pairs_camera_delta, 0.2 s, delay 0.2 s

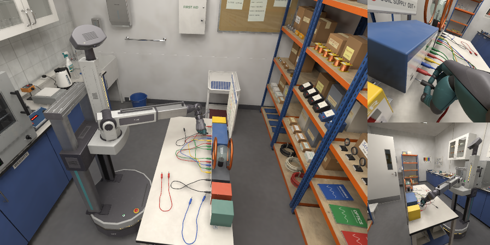R 183 96 1774, 36 78 52, -11 59 -80, 0, tips 20 36 104, 19 58 104, 7 32 70, -8 29 64, -17 31 57. Base. Camera 1152, 1 -81 -59

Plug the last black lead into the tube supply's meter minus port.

position x=+11 y=+1 z=-1 thumb thumb_x=+0 thumb_y=+4 thumb_z=-2 index index_x=+0 index_y=-5 index_z=-2 middle middle_x=+0 middle_y=+0 middle_z=+0 ring ring_x=+0 ring_y=+0 ring_z=-1 little little_x=+0 little_y=+0 little_z=+1 | base forward=+0 left=+0 turn_left=+0.0
